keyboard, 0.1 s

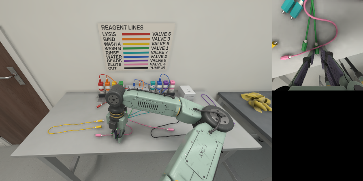R -92 492 284, -6 99 -13, 94 1 -35, 19. Base. Head 6 36. Camera 1365, 0 58 81, 100 0 0

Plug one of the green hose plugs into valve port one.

> w1
